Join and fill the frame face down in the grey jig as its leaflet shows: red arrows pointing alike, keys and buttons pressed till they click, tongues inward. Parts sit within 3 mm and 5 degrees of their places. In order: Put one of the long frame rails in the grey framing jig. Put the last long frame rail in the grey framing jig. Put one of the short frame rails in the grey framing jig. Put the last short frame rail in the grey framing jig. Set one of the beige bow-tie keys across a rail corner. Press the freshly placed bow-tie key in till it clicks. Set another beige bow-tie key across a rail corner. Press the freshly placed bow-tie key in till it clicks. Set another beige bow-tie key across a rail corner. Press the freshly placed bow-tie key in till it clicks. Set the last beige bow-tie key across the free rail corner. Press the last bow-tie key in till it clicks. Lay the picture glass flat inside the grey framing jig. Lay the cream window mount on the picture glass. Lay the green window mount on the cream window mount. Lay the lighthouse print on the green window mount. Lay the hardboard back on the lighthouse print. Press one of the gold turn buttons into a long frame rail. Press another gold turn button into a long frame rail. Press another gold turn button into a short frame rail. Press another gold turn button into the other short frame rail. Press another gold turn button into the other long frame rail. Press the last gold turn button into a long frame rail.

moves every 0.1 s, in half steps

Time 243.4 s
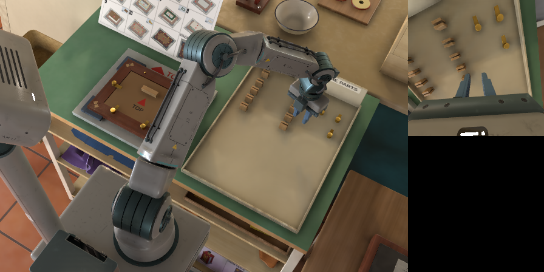C558 R588809460500600499572500431025e514711437

R614502475502466500500e590546474
R596508477502472500500
R567522484502480498500
R539536492500488498500
R516536498500494498500
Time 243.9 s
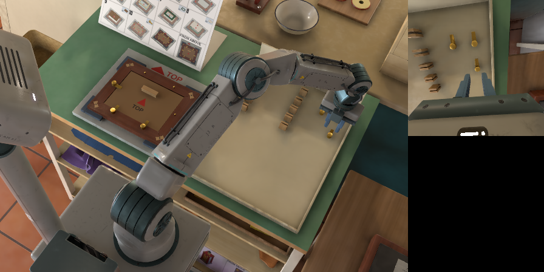C558 R610813455500600500586500449025e531722431

R504526500
R500512500
hold
hold
hold
R500506500
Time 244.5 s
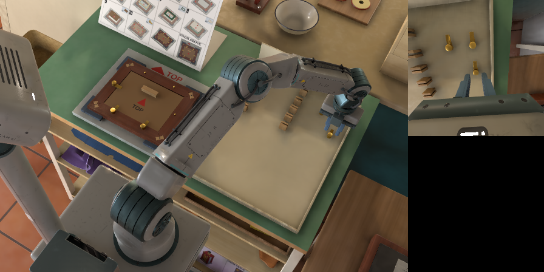C558 R610817455500600500586500449025e532724432

R500514502500498500500
R500528500
R500538500502498500500
R500534500
R500522500
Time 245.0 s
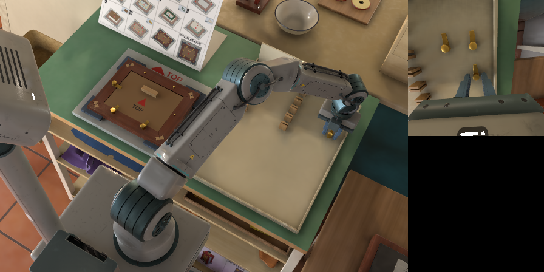C558 R610824455500600500587500450025e534727432

R500510500
hold
hold
R500498500500500500475
hold
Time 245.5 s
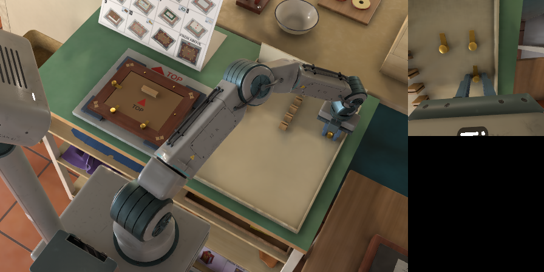C558 R610825455500600500587500450016e534728432

hold
hold
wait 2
R500494500
R500486500
R496464498500498498500
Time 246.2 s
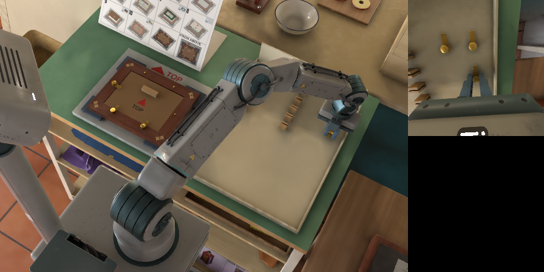C558 R610823455500600500587500451014e534727432

R488444499500496500500
R466426504500488500500e460444501
R440424507498478500500
R408438508498466500500
R386458509498458500500
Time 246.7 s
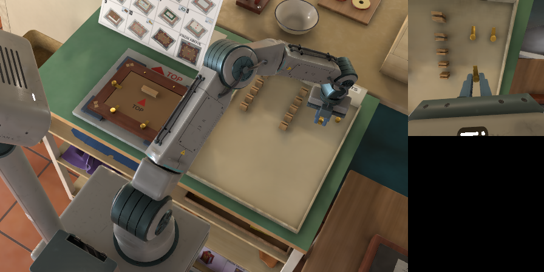C558 R596806456501600500595499468014e522711431

R374480508498454500500
R370494511498452502500e418434491
R366500511500450502500e422442487
R368500511500450500500
R368498511500450500500
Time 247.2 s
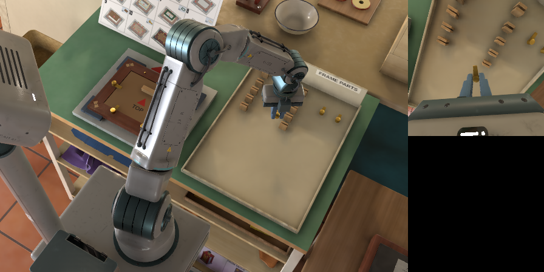C558 R563805459501600501599499510014e502694428

R368498511498450500500
R368500511498452502500
R368500511498452502500
R368500511500452500500e439468477
R368500511500450500500e439472477
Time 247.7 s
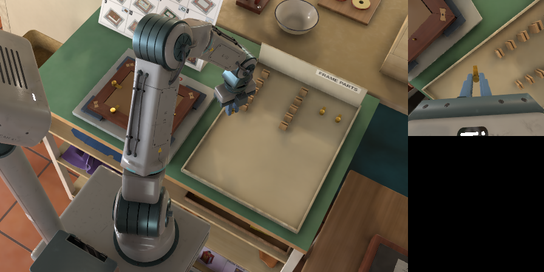C558 R529805463500600500586500551014e486683421

R366500511500450500500e443478476
R368500511498452500500
R374498510498454502500
R382500509498456502500
R406510507500464500500
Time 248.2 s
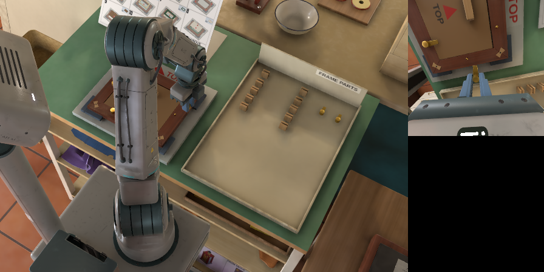C558 R498805466500600499558501582014e473679416

R430522504500474500500
R460532503500486502500
R482536502500494502500
R496528500
hold
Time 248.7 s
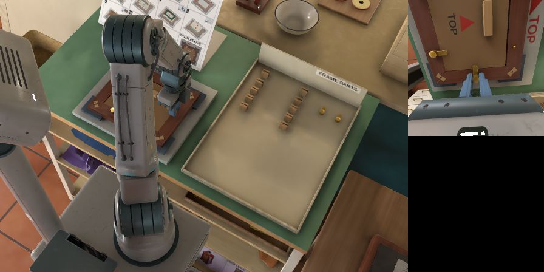C558 R490812466500600499550501587014e470682419

hold
R502500500
hold
hold
R500506500502498500500
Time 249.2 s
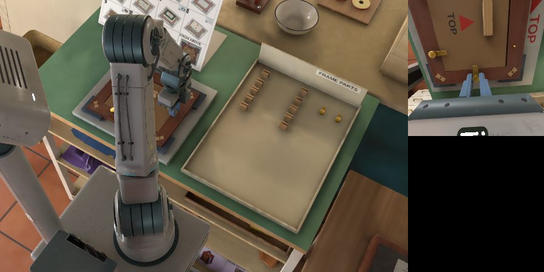C558 R490813466500600499550501587014e471682420

R500512500
R500514500
R500512500
R500510500
R500510500
